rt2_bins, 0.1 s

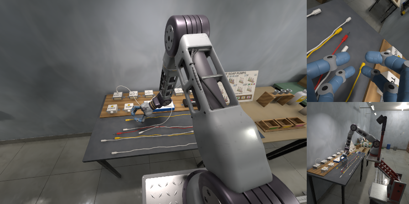R 678 274 113, -8 83 -55, 75 42 52, 22, tips 18 -19 131, 18 19 130, -18 13 147, -18 -13 147. Base. Head -6 45. Camera 231 182 692, 71 -7 -70, -10 -100 0

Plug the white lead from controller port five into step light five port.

0 126 132 126 129 140 119 210 128 128 128 128 128 128 128 128 128 128 128 128 128 128 128 128 128
